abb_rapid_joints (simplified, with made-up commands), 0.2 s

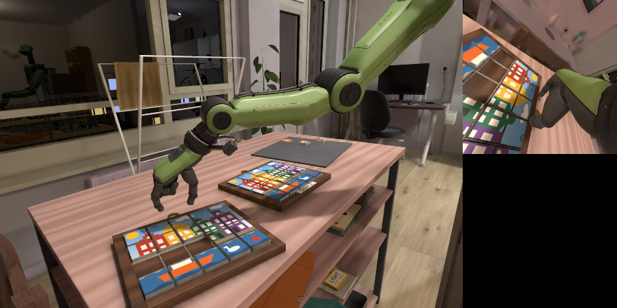R joints 39 11 50 -51 -7, 685 -311 66, -1 -23 -97, 100 -3 0, 34, tips 15 13 124, 15 80 125, 6 44 74, -10 40 66. Torso joints 851. Base. Camera 762 234 335, -36 -89 -29, -92 39 -5
MoveAbsJ [38.6,11.5,49.9,-51.0,-7.0], v10, fine, tool0;
g_MoveTo 33.6;
Set_thumb [14.6,13.5,124.1];
Set_index [14.8,80.2,125.1];
Set_middle [6.5,43.9,73.9];
Set_ring [-9.8,40.3,65.9];
Set_torso [851.4];
Set_base [0.0,0.0,0.0];

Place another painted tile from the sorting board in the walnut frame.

MoveAbsJ [38.5,11.5,50.1,-51.1,-7.0], v50, fine, tool0;
g_MoveTo 33.8;
Set_thumb [14.8,13.3,124.1];
Set_index [14.9,79.9,125.1];
Set_middle [6.5,44.0,73.9];
Set_ring [-9.8,40.2,65.4];
Set_base [0.0,0.0,-0.7];
